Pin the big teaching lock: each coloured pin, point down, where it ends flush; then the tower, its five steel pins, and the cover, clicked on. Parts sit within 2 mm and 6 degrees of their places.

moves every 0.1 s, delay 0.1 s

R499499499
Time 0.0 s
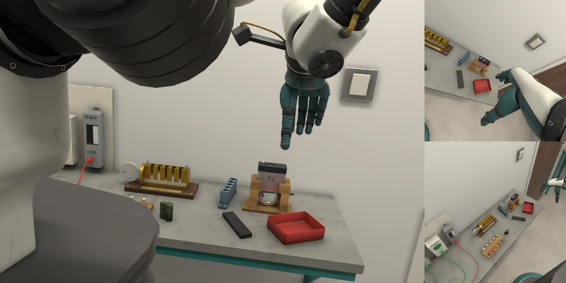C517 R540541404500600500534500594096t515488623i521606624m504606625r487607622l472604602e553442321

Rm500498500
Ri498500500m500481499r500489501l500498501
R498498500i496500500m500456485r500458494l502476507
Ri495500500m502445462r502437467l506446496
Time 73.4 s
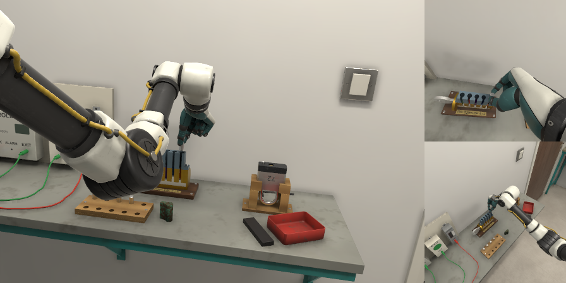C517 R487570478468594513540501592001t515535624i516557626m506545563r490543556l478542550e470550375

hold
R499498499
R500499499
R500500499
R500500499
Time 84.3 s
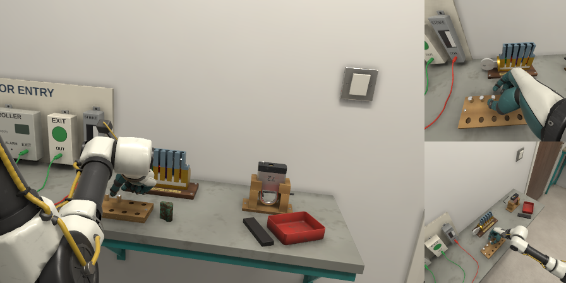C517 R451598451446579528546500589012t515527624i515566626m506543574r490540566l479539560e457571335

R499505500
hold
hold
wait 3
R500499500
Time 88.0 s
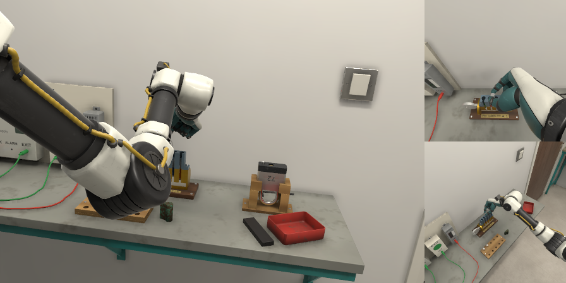C517 R476568478444579524540501592001t515534624i516556626m506545563r490543556l478541551e474553367

R502507502
R499503499
hold
R499499499
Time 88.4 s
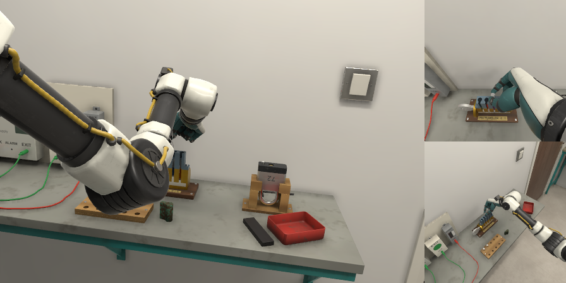C517 R477570479444579524540500592001t515534624i516556626m506545563r490543556l478541551e473552369

hold
hold
R499499499
R499500499
R499503499
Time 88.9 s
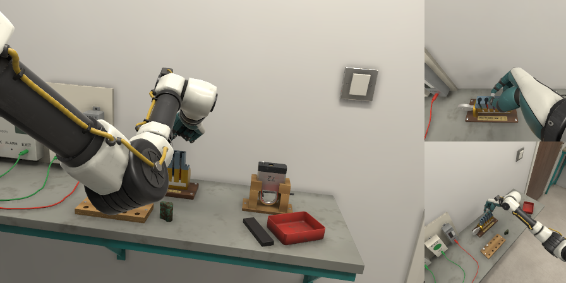C517 R477571479444579524540500592001t515534624i516556626m506545563r490543556l478541551e473552369

R499505499
R499507499
R499508499
Rt502511497l500501500
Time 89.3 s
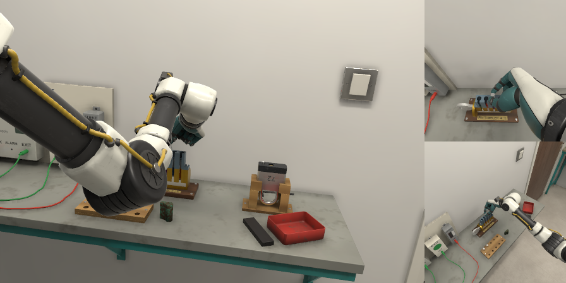C517 R477574480444579524540500592001t515534624i516556626m506545563r490543556l478541551e472553369

hold
R499498499
hold
hold
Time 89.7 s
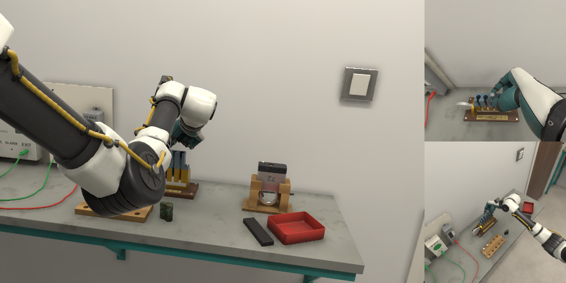C517 R477575480444579524540500592001t516534624i516556626m506545563r490543556l478542551e472553369

hold
R498498498
hold
hold
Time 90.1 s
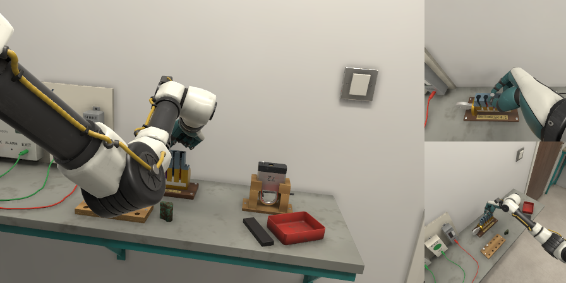C517 R477575479444579524540500592001t516534624i516556626m506545563r490543556l478542551e472553369

hold
R499497499t501506498i501494498
R499496498t499500500i500499500
R499495498t500498500i500502500
R499494499t500496500i499504500
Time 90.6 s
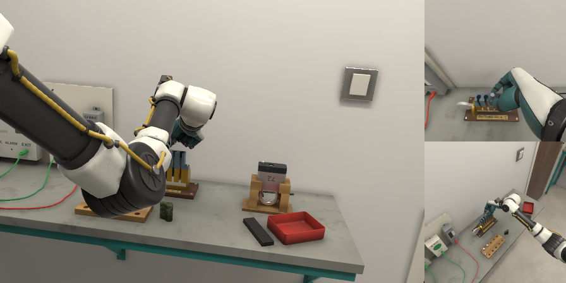C517 R477575479444579524540500592003t515533624i516557626m506545563r490543556l478542551e472553368

R498489499t501493500i499509499m500500502r500499502l500499501
R495485496t500494500i499509499m500497504r500496504l501498505
R484487486t500498500i500505500m500499507r500499505l500499503
R472493475500501500500i500501500m500500504r500499503l501498505
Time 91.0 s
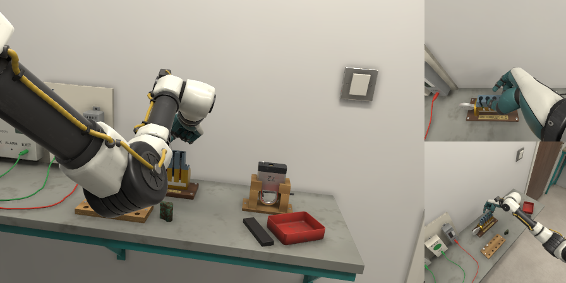C517 R476571478444579524540500591013t515527624i515566625m506543566r490541559l478540554e473553368

R463502468500502500500m500500503r500501504l501499504
R460510466500502500500m500500502
R459515466500502500500m500500502r500500503
R459518467m500500502r500500502l500500502
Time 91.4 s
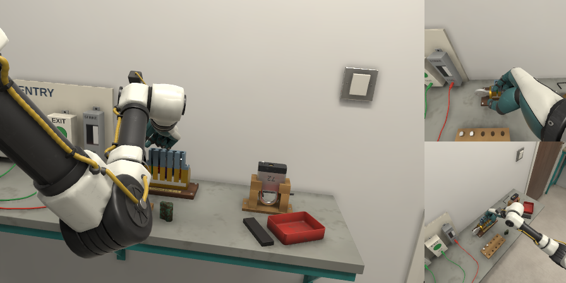C517 R460573465446580526543500590012t515527624i516566625m507543570r490541563l479539558e469561356

R462522469500501500500m500500502
R467527473500502500500m500500502r500499501
R476533481m500500502r500499501
R486535489500501500500m500501502
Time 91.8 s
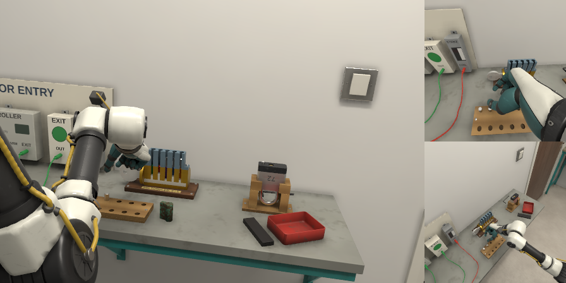C517 R445584453446580528546500589012t515527624i516566625m507543572r490541565l479539560e455571343

R494533495
R498527499
R500519500
R499512500
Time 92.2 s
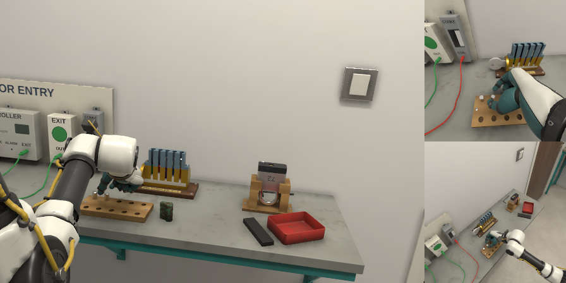C517 R443598452447580528546500589012t515527624i516566625m507544574r490540566l479539560e448574337

R498506500
hold
hold
hold
hold
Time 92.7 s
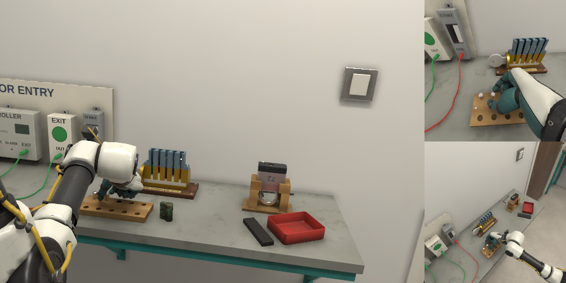C517 R443600452447580528546500589012t515527624i516566625m507544574r490540566l479539560e447574337

hold
R500499500
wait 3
Rt500505500i500496500
hold
Rt500505500i500496500
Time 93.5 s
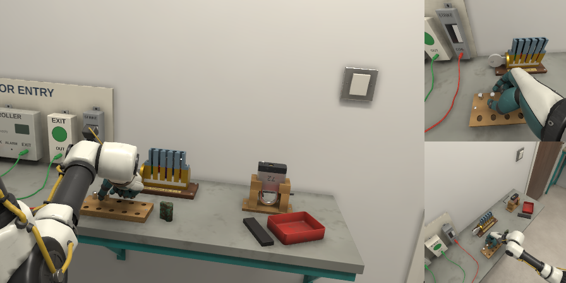C517 R443600452447580528546500589011t515528624i516565625m507544574r490540566l479539560e447574337

Rt499504500i500495500
Rt499504500
Rt500504500i501495500
Rt500501500i500498500
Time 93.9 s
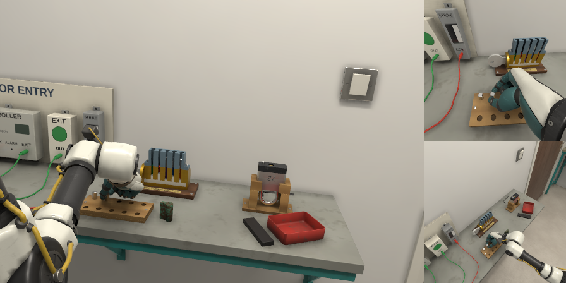C517 R443600452447580528546500589003t515534625i516560626m507544574r490540566l479539560e447574337

Rt501504498i501495498l500500499
Rt501509497i501491497m500500497r500500497l500500497
Rt501512496i502489496l501500497
R499494500m500500497r500500497
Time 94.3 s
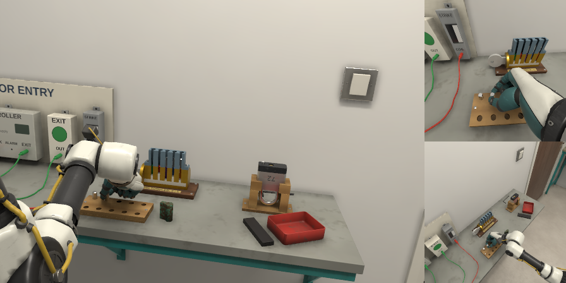C517 R443600452447580528546500589001t515535624i516558625m507544573r490540565l478539559e447574337

R499486500m500500497r500500497l501501498
R501476502m500500497l501500498
R503466504500499500500m500500497r500500497l500500498
R509460510500498500500m500500497r500500497l500500498
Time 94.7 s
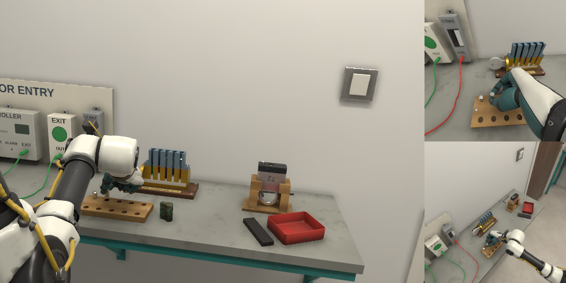C517 R443595452447580528546500589000t515536624i516558625m507544569r490540561l479540556e448574338

R516458517500498500500
R523462524500498500500m500500497r500501498l500501498
R527468528500497500500
R529473530500497500500m500500497r500501498l500501498
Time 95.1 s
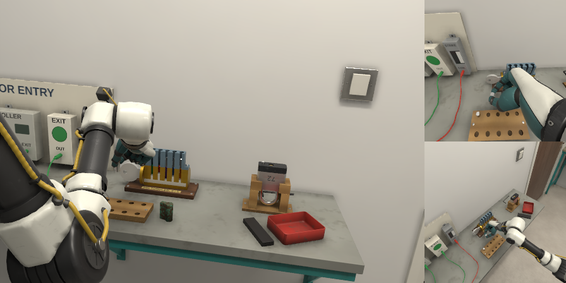C517 R450579459446580527544500590000t515536624i516558625m507544566r490540558l479540553e459569347

R531476531500498500500
R529479530500498500500
R526483527t502511497m500501499r499502499l500501499
R522490522
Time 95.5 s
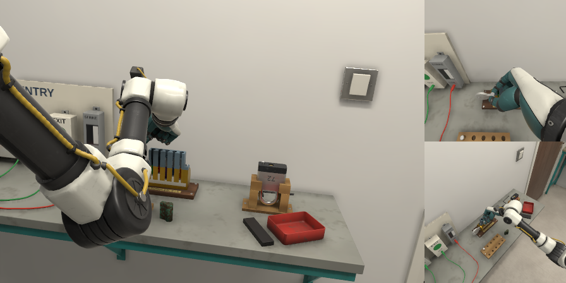C517 R464569472444579524540500592000t515536624i516558625m507544563r490541557l478541551e469559362

R518499517
R512504511
R505507505
R500506501
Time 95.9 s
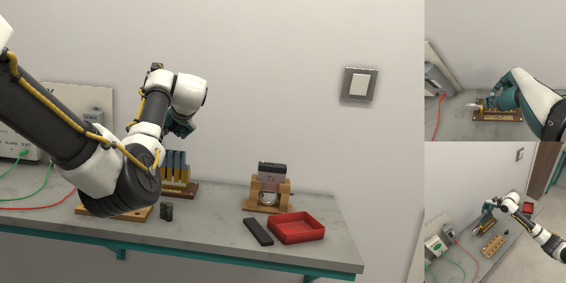C517 R472569479444579524540500592001t515536624i516558625m507545563r490543556l478542551e470554369

R499503499
hold
hold
hold
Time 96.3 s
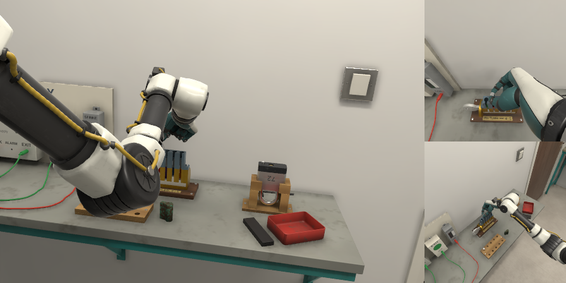C517 R473571480444580524540500592001t515536624i516558625m507545563r490543556l478542551e470554370

hold
hold
R498497498
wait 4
R500499498
R500500498
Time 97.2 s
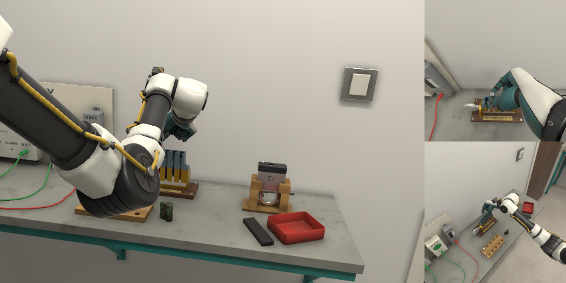C517 R472571480444580524540500592001t515536624i516558625m507545563r490543556l478542551e470554369

R499502499
R499504499
R499505499
R498506499
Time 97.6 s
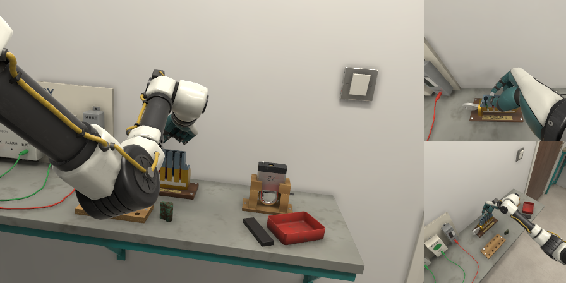C517 R473573480445580524540500592001t515536624i516558625m507545563r490543556l478542551e470554369

R498506499
R499503499
R499500498
hold
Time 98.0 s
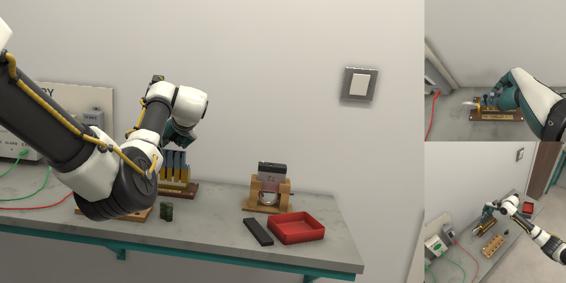C517 R473575480444579524540500592001t515536624i516558625m507545563r490543556l478542551e469555369

hold
R499497499t501508497i501492497
Rt500503499i500497499
R499496499t500499500i500501500
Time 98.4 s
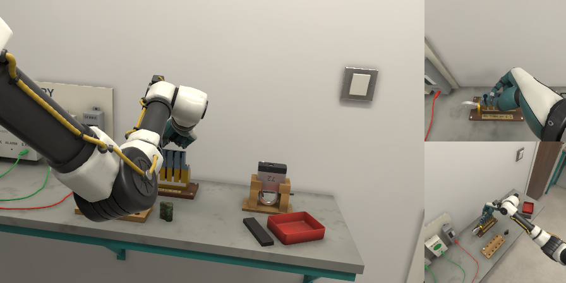C517 R472575479444580524540500592001t515536624i516558625m507545563r490543556l478542551e469555368

R499494499t500497500i500503500
R498488498t500495500i500505500
R494484496t500493500i499507500m500499505r500498504l500498503
R482486487t500495500i499505500m500499504r500499504l500499503
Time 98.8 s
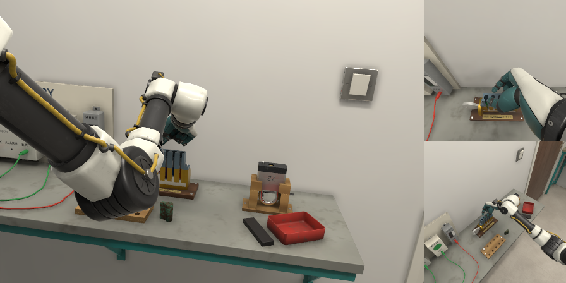C517 R472572479444579524540500592007t515531624i516562625m507545563r490543556l478542551e469555369

R469493476500501500500m499499507r500498507l501498506
R460503470500502500500l501500504
R457510468500502500500m500501504r500500504l500500503
R457514468500502500500m500501503r500500502l500500502
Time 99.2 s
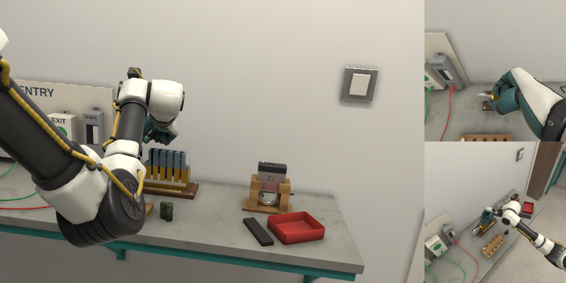C517 R459572470445580526542500591012t515528624i515566625m506543570r490540563l478540557e466561361

R457517468m500500502r500500502
R459522470499501500500m500500502
R463527473499502500500m500500502r500500501l501500501
R473532480m500500502
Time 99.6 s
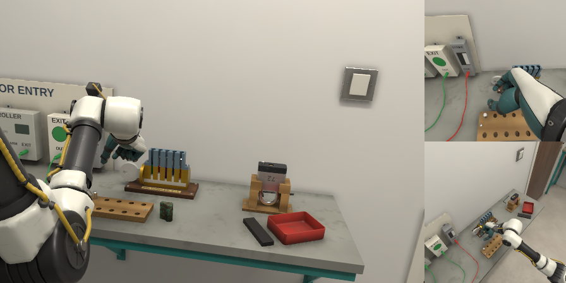C517 R441580457446580527545500589013t515528624i515566625m506544573r490540565l478540558e450571349

R484535488500501500500l500499501
R493534495l500499501
R497529498
R499520500
